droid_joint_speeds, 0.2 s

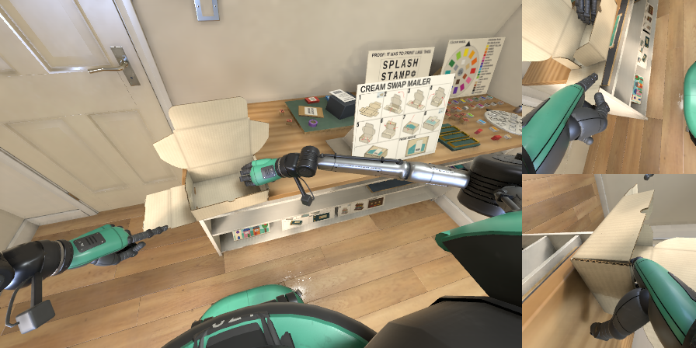R joints 61 60 -83 113 58 -27 -50, 491 -117 824, 64 -1 -77, -7 99 -7, 76, tips 15 1 124, 21 92 126, 4 92 125, -12 93 122, -27 93 108. L joints 20 101 -51 135 77 -24 -12, 308 259 828, -3 5 -100, -62 78 6, 0, tips 27 -84 87, 27 -144 96, 5 -40 64, -9 -35 61, -18 -34 99. Torso joints 260. Base. Head -14 45. Camera 123 -20 1308, 61 -17 -78, -24 -97 3

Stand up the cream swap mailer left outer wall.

[0.00, 0.00, 0.00, 0.00, -0.01, 0.00, 0.01, 0.21, 0.000, 0.000, 0.000, 0.000, 0.000, 0.000, 0.000, 0.000, 0.000, 0.000, 0.000, 0.000, 0.000, 0.000, 0.000, 0.27, -0.10, -0.90, -0.07, -1.67, 0.69, 1.43, 1.00, 0.000, 0.000, 0.000, 0.000, 0.000, 0.000, 0.000, 0.000, 0.000, -0.005, -0.010, -0.007, 0.004, 0.003, -0.006, 0.000, 0.000, 0.000, 0.00, 0.00, 0.00]
